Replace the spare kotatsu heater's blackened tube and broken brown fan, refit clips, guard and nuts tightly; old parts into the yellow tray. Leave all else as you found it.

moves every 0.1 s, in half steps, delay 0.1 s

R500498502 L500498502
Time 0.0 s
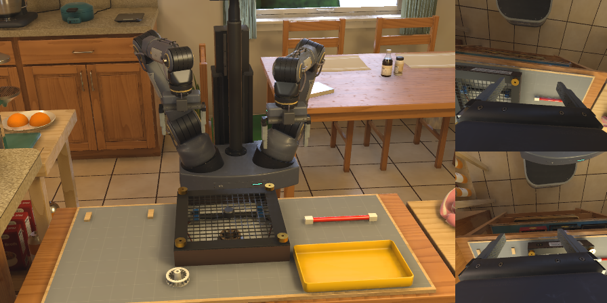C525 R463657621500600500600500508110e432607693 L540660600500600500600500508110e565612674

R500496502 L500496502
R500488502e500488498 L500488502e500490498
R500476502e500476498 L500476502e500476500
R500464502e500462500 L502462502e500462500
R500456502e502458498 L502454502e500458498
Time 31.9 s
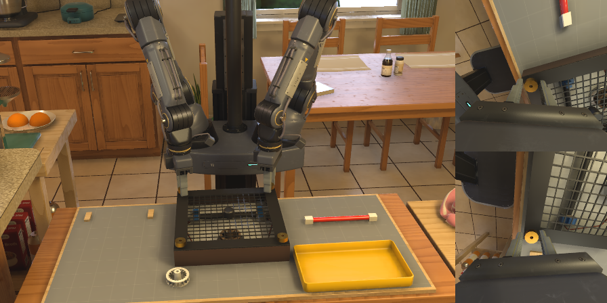C525 R464687583500600500517500402035e441564622 L528688586500600500459500409035e561565617

R500500502500614502500 L502500502500614500500
R500500502498606500465 L500500502500606500465
R500498502498570500500 L500498502500568500500
R500498502 L498498502500528500500e500500500
hold
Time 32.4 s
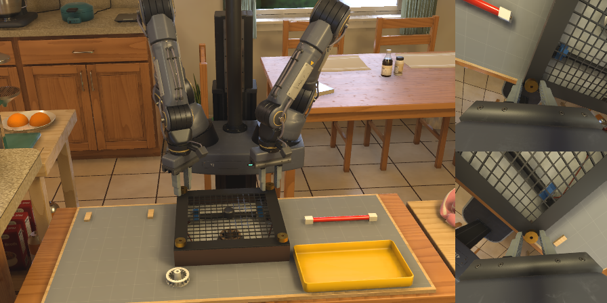C525 R464687583500600500439500421035e450563623 L528687586500600500405500468035e569568614

hold
R500500502500500500500
hold
hold
R500500502500454500500e478504495 L500500502500452500500
R500498502500406500500 L500500502500406500500
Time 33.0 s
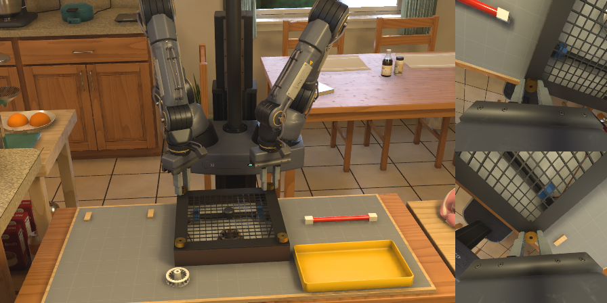C525 R464687583500600500442500419025e450563623 L528688586500600500406500466025e568568614

R500500502500386500500 L500500502500388500500
R500500502500384500500 L500500502500388500500
R500500504502384500500 L500500502500386500500
R500498504502386500500 L500500502500386500500
R500498504502384500500 L500500502500386500500
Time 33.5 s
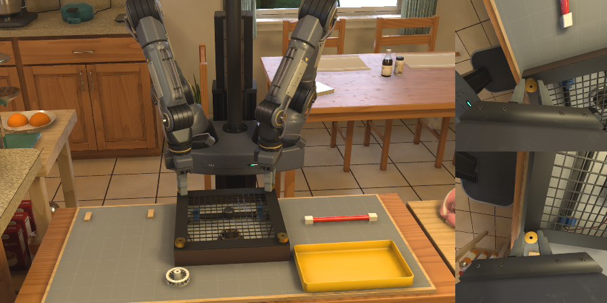C525 R464687583500600499539500408025e441564622 L528687586500600500479500402025e561565617

R500498504502384500500 L500500502498386500500
R500498504502386500500 L500500502498386500500
R500500504502384500500e465514490 L500500502500386500500e457492513
R500500504502384500500 L500500502500386500500
R500498504502384502500 L500500502500386500500
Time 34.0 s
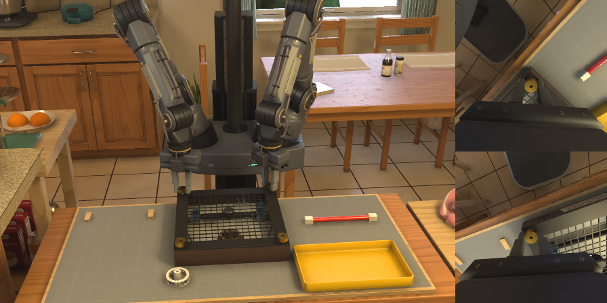C525 R464687583500600499599500488025e433567620 L528687586500600500573500432025e552563621

R500498504502384502500 L500500502500386500500
R500498504502386502500 L500500502498388500500
R498498504500384500500 L500500502498386500500
R498500504500384500500 L500500502500386500500
R498500504500384502500 L500500502500384500500
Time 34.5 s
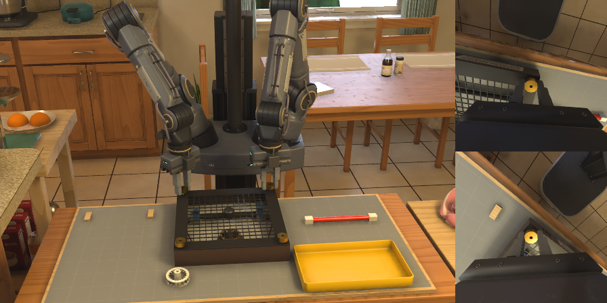C525 R464687583500600499560500580025e426570619 L528687586500600500596500528025e542562625

R498498504500386502500e469520490 L500500502500386500500
R498498502500382502500 L500500502500384500500
R498498502500382502500 L500500502500386500500
R498498502500386502500 L500500502500388500500
R498500502500386502500 L500500502500388500500
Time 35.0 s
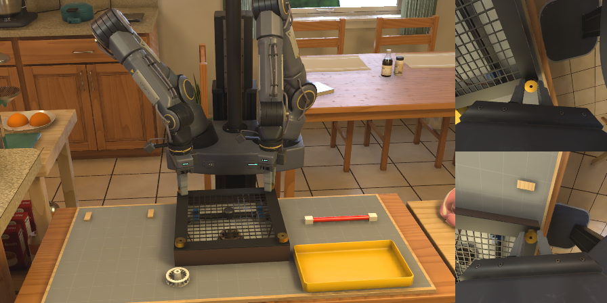C525 R464687583500600500460500592025e418575617 L528687586500600500524500597025e529563629

R498498502500386502500 L500500502500386500500e439520518
R498498502500386502500 L500500502500388500500
R498498502500384500500 L500500502500386500500
R500498502500382502500 L500500502500386500500
R500498502500384502500 L502500502500386500500
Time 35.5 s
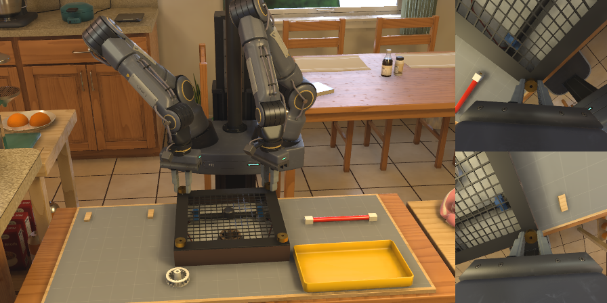C525 R464687583500600500401500513025e412579616 L528687586500600500429500570025e514568634

R500498502500386500500e473528492 L502500502500394500500
R500498502500384500500 L502500502500432500500
R500498502500390500500
R500496502500430500500 L502496502500496500500
R500492502 L502492502
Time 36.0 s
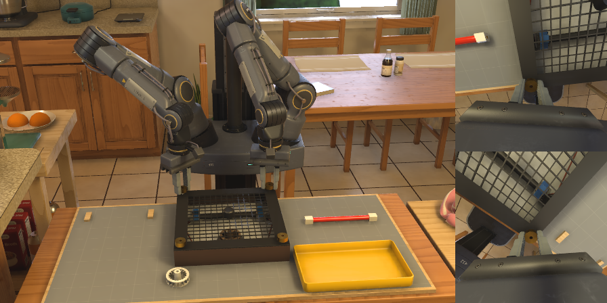C525 R463687583500600500436500423025e406586614 L528687586500600500401500516025e504574637

R500492502500496502500
R502496502
hold
hold
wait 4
R502488502 L502492502
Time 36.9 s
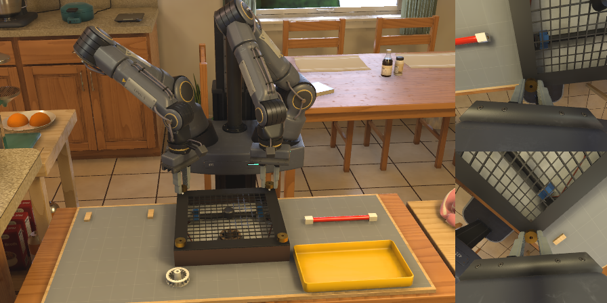C525 R463686583499600500439500421025e406586614 L528686586500600500401500516025e504573638

R502480502500504500500 L502486502
R498482502500522500500 L504482504
R494492500500544500500 L506482504500498500500
R490498501500572500500 L516488503500494500500
R488498501500594500500 L528496502500490500500
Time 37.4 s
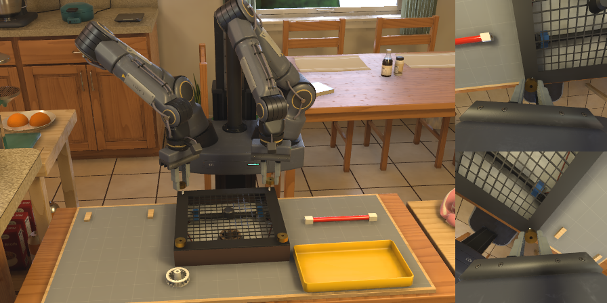C525 R463684583500600500424500436025e406583617 L529683586500600500401500515025e505572640

R484498501498608500500 L540506503500484500500
R484498501498612500500e511480519 L548514503500482500500
R484498501500614500500 L546524505500482500500
R482498501500614500500 L540530503500484500500
R484498501500612500500 L532540502500488500500
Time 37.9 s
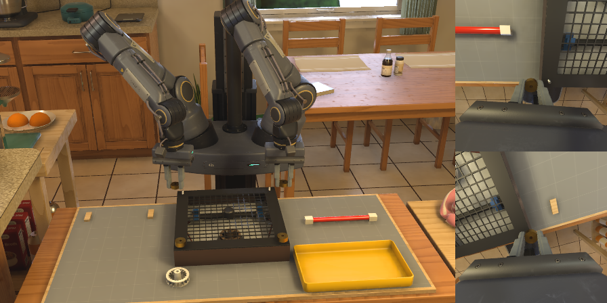C525 R458684583500600500404500528025e410577621 L539687587500600500400500501025e508572634

R484500501500612502500 L524546502500490500500
R484510499500608502500 L514546503
R484522501500604500500 L508542503
R488538503500584500500 L502530502498500500500
R490552503500566500500 L500522502
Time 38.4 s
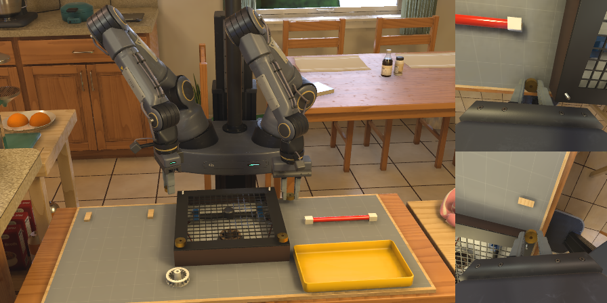C525 R454687583500600500469500595025e414573623 L543698587500600500400500495025e511576621

R494558500498542500500 L500514502
R498556500498522500500 L502510502
R500540502500508502500 L502506500
R502524502
R502512502 L500500502
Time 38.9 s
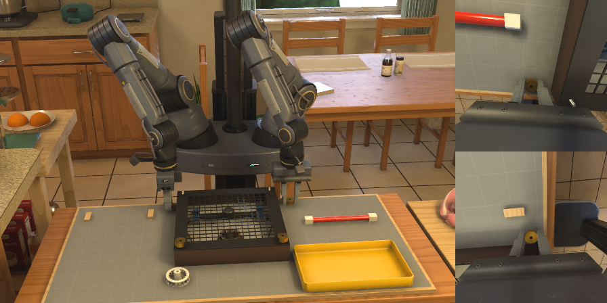C525 R452700583500600500495500600025e417578613 L543701587500600500400500495025e512578618

R500502500498500500511 L500500502500500500511
hold
hold
hold
hold
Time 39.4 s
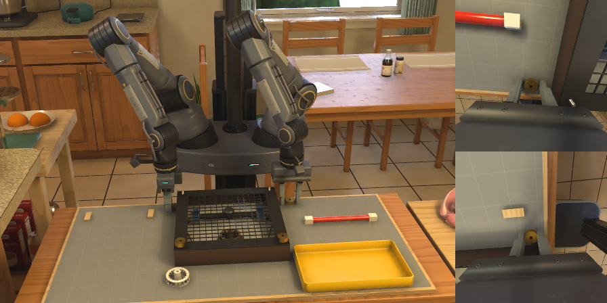C525 R452701583500600500495500600025e417579612 L543701587500600500400500495036e512578618

R502500502
Re492506499
hold
R500498502
hold
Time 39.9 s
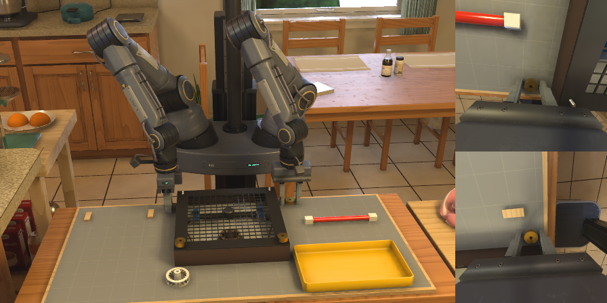C525 R452701583500600500495500600036e416580612 L543701587500600500400500495036e512578618

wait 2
R502488502 L502482500
R502474502500500500504 L500464500500502500504
R502454500500506500500 L500454496500516500500
R502440496500514500500 L499456488500536500500
R503440486500530500500 L496462476500566500500
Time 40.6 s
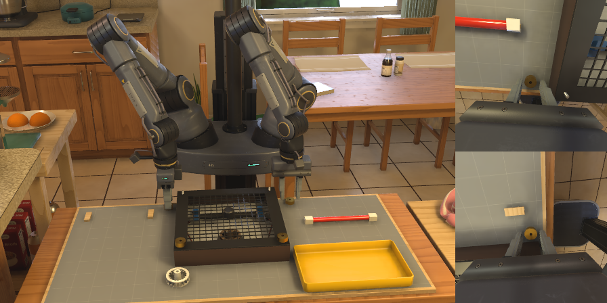C525 R453698583500600500495500600036e416577616 L543697587500600500400500497036e511575623

R506450476500548500500 L494472466500592500500
R510464465500568500500 L493482458500610500500
R511474459500580500500 L493488456500614500500
R511482455500588500500 L493490456500618500500e545490477
R511488455500592500500 L491490456500620500500e545492475
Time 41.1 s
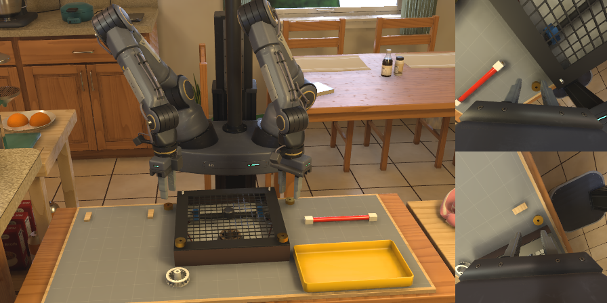C525 R454685575500600500543500590040e419572620 L542689577500600500431500573040e521570623

R513494455500594500500 L491492456500620502500e546494473
R513494453500594500500 L491492456500618502500
R513496453500594500500 L493492458500618500500
R511496455498594500500 L493492456498618500500
R511496457498592500500 L493492456498616500500
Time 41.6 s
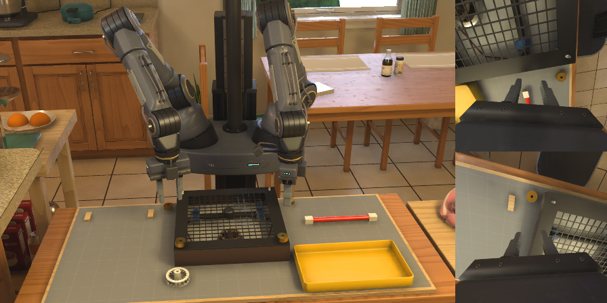C525 R457683563500600500596500527040e426573613 L539687566500600500532500595040e533568616

R511494455500592500500 L493492458500616500500
R511496453500594500500 L491490456500618500500
R511496455500592500500e530512474 L491492456500616500500
R513496455498594500500e530514474 L491492458500618500500
R511496455500592500500 L491492458500616500500
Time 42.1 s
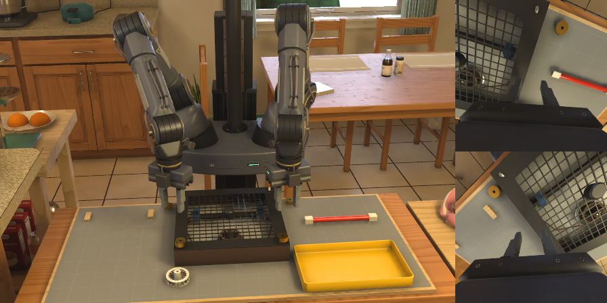C525 R460682550500600500584500446040e435575607 L537685554500600500599500517040e545571609

R511494453500594500500 L491492456500620500500
R511494453500594500500 L493492456500620500500
R513496455498592502500 L493492458500618500500
R511496457498592502500 L491492458500618500500
R511496455498592500500 L491492456500618500500e520530469
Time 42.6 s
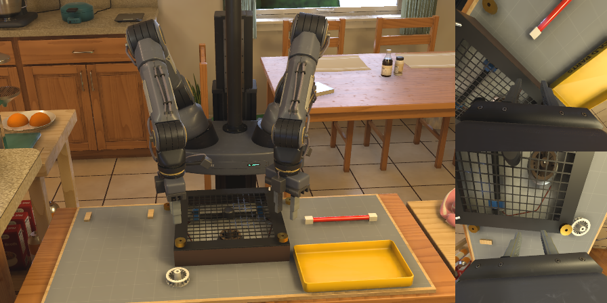C525 R463681539500600500523500403040e445579601 L535683543500600500570500429040e554576601

R511496453500594500500 L491492456500620500500
R511496453500594500500 L491492456500618500500
R511496455500592500500 L491492456500618500500
R508496461498580500500 L493492458498614500500
R508496467498570500500 L492492462498610500500
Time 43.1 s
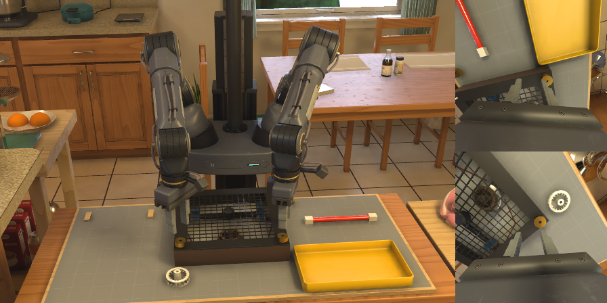C525 R466681526500600501437500422040e456585594 L533681530500600500462500407040e560585594

R506496476498554500500 L494494470500590500500
R505498484500538500500 L494496476500568500500
R501504492500520500500 L497502486500538500500
R500508498 L498508496500518500500
R498506502
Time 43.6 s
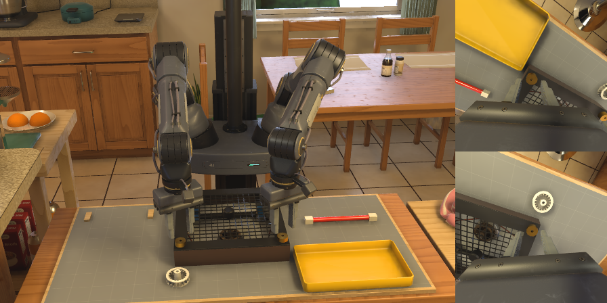C525 R467681519500600500410500457040e461590591 L531681522500600500411500455040e562592588

hold
hold
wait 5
R498498502 L498498502
hold
hold
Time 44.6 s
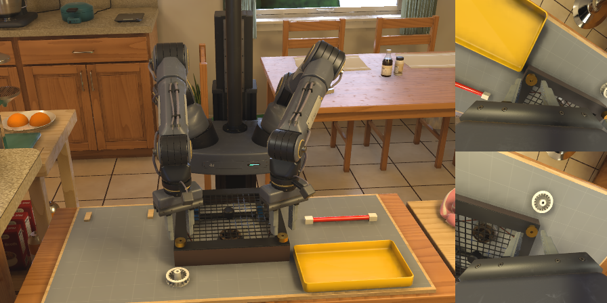C525 R467682519500600500410500457040e461590591 L531682522500600500410500457040e562592588

hold
R498514502e494512492 L500514502
R496528502e493518488 L498528502
R496534502e497518488 L500534502
R500526502e501514490 L500524502
L500514504
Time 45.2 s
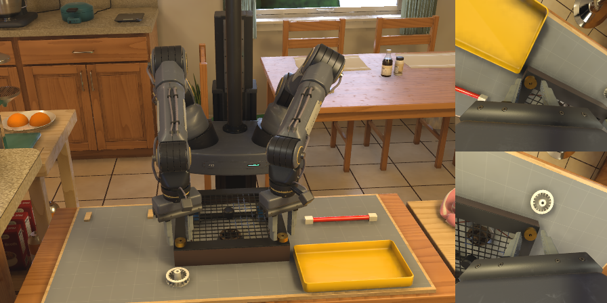C525 R466686519500600500410500457040e460592589 L531686522500600500410500457040e562595587

R500504502
hold
R500498502500500500460 L500498500498500500460
hold
hold
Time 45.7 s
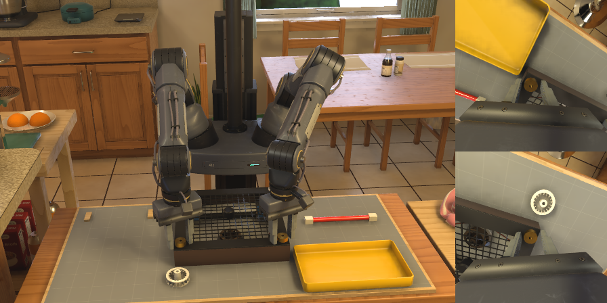C525 R466688519500600500410500457038e460593589 L531688523500600500410500457040e562595586

hold
R498498502
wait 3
R498498502500454500500 L500498502500454502500
R498498502500408500500 L500498502500408502500
R498498502500388500500 L500498502500386500500
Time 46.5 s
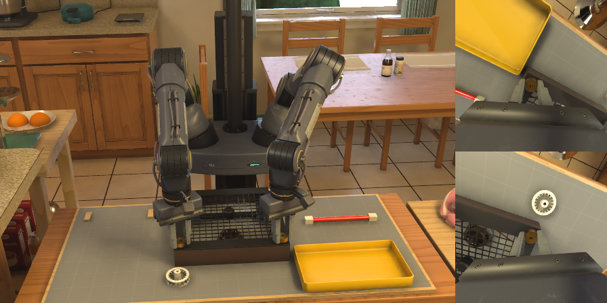C525 R467688519500600500415500447025e459593589 L531688523500600500415500447025e561595587

R498498502500388500500 L500498502500386500500
R498498502500386500500 L500498502500386500500
R498498502500386500500 L500498502500384500500
R498498502500386500500 L500498502500384500500
R498498502500386500500 L500498502500384500500
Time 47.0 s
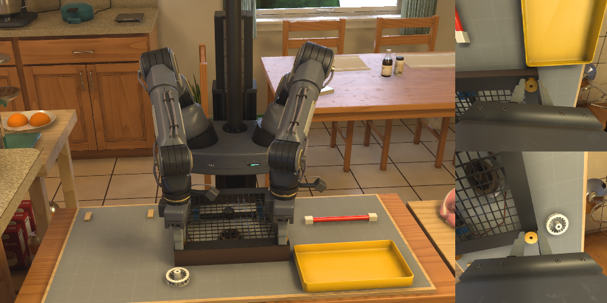C525 R467688519500600500501500400025e452594588 L531688522500600500502500400025e554592588

R498498502500386500500e468514494 L500498504500386500500e464496504
R498498502500388500500 L500498504500386500500
R498498502500386500500 L500498504500386500500
R498498504500384500500 L500498504500384500500
R498498504502386500500 L500498504500386500500
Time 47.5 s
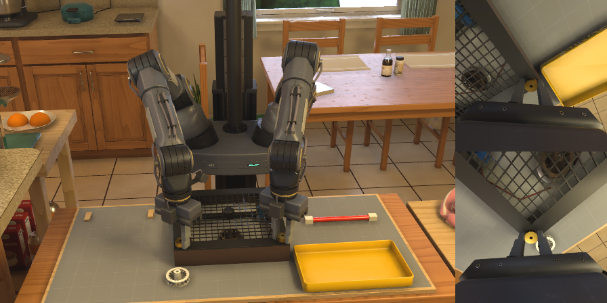C525 R467688519500600500587500450025e445596587 L531688522500600500588500452025e546590590

R498498504502388500500 L500498504500386500500
R498498504502386500500 L498498504500384500500
R498498504502384500500 L498498504500382500500
R498498504502386500500 L498498504500386500500
R498498502502386500500 L498498504500386500500
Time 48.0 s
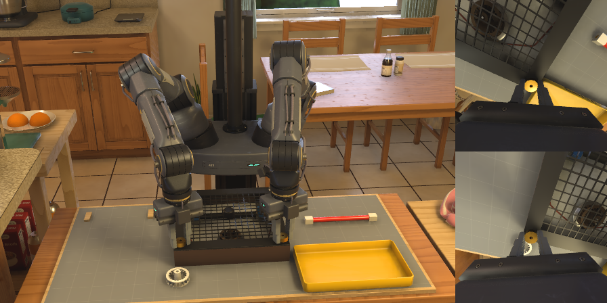C525 R467688519500600500587500549025e439599587 L531688522500600500585500552025e538590591

R498498502502386500500e478524493 L498498504500386500500
R498498502500386500500 L498498504500386502500
R498498502500386500500 L498498504500386500500e462514502
R498498502500386500500 L498498504500384500500
R498498502500386500500 L498498502500384500500
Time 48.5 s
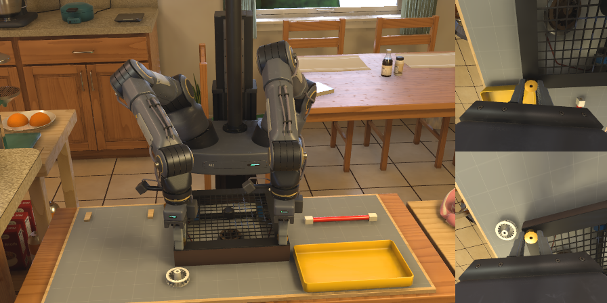C525 R467688519500600500513500599025e434603586 L531688522500600500509500600025e529592592

R498498502500386500500 L498498502500386500500
R498498502500388500500 L498498502500386500500
R498498502500386500500 L498498502500384500500
R498498502500384500500e486524495 L498498502500384500500
R498498502500386500500 L498498502500394500500
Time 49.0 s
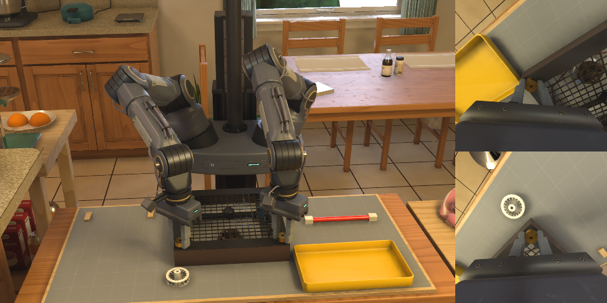C525 R467688519500600500415500553025e430606585 L531688522500600500413500549025e521596593

R498498502500386500500 L500498502500432500500
R498498502500394500510 L500498502500472500510
R498498502500432500500
R498498502500474500500
hold
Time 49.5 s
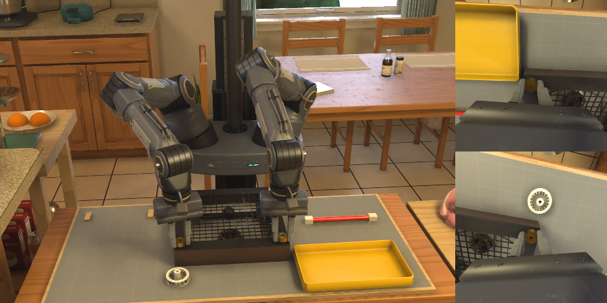C525 R466688519500600500406500467029e427610585 L531688523500600500400500499025e518598594

hold
hold
R502498502500508500500 L500500502500508500500
R502498502500548500500 L500500502500548500500
R502498502500590502500e512496497 L502498502500590500500
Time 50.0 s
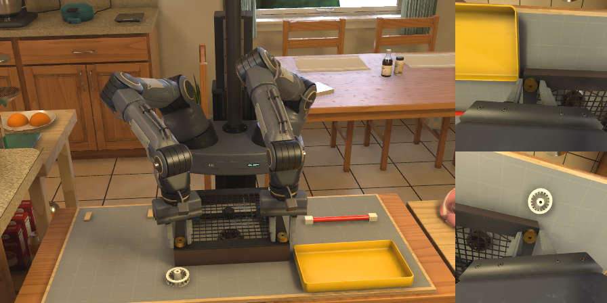C525 R466688519500600500406500465035e427610585 L531688522500600500400500500035e518598594

R502498502500614502500 L504498502500614500500
R502498502500618500500 L502498502500618500500e524490494
R500498502498616500500 L500498502500616500500
R500498502500618500500 L500498502500618500500
R502498502500618500500 L502498502500618502500
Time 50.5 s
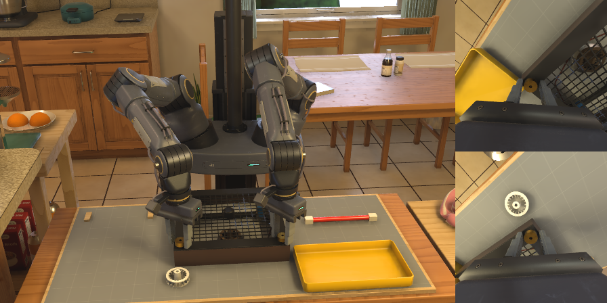C525 R466688519500600500417500555035e430606585 L531688523500600500442500581035e524594593

R502498502500616500500 L500498502500616502500
R500498504500616500500 L502498502498616500500
R500498502500616500500e514494499 L500498502498616500500
R500498502500616502500 L500498502500616500500
R500500502500620502500 L500498502500618500500
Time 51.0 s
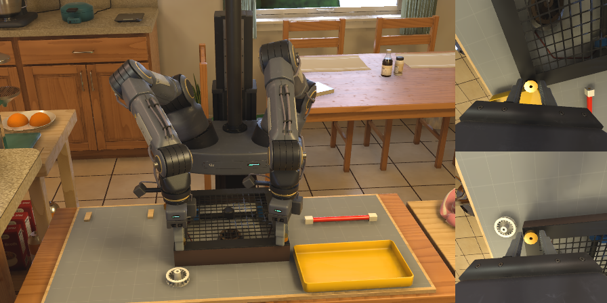C525 R466688519500600500507500600035e434602586 L531688522500600499542501591035e533591592

R500498502500616500500 L502498502500616500500
R500498502500616500500 L502498502500614500500
R500498502500616500500 L500498502500616500500
R502498502500616500500 L500498502500618500500e526504492
R500498502500618500500 L500500502500618500500
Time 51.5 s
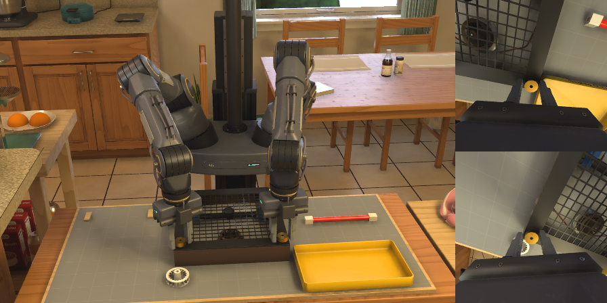C525 R466688519500600500590500543035e440599587 L531688522500600500600500508035e542590590

R500498502500618500500 L500500502500616500500
R500498502500618502500e520496501 L500498502500618500500
R500498502500616502500 L500498502498616500500
R500498502500616500500 L500498502498614500500
R500498502498616500500 L500498502500616500500
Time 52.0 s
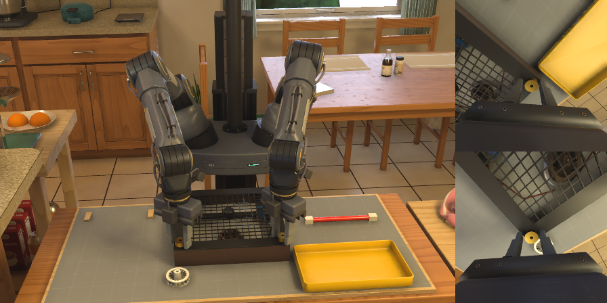C525 R466688519500600500581501441035e445596587 L531688522500600500555500416035e550591589

R500498502498616500500 L500498502500616500500
R500498502500616500500 L500500502500616500500
R500498502500618500500 L500498502500618500500
R500500502500608500465 L500498502500610500465
R500500504500568500500 L502498502498568500500
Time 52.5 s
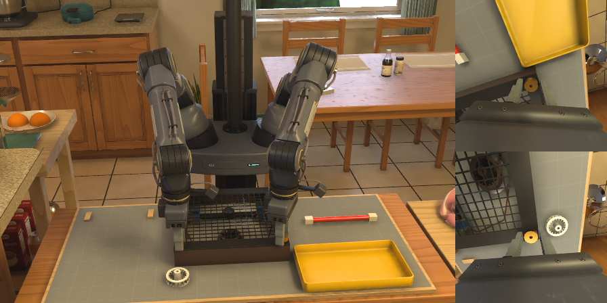C525 R466688519500600500488500401035e453594588 L531688522500600500454500411035e558593587

R500498502500526500500 L500500502498526500500
hold
hold
hold
hold
